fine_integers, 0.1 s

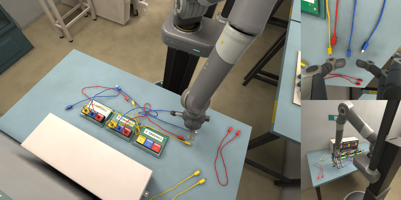R 431 221 58, -7 19 -98, -99 -15 4, 27, tips 0 -26 158, 30 123 158, 0 24 160, -30 124 157. Base. Camera 778 136 839, -44 -20 -87, -43 90 1
43092,22098,5815,-22954,19769,2754,2676,0,-2613,15773,3034,12332,15829,0,2394,16002,-3034,12423,15707,0,0,0

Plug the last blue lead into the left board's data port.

43213,22271,4262,-22909,18038,5362,2687,0,-2648,15789,3034,12518,15648,0,2386,16055,-3034,12374,15765,2,-1,-1
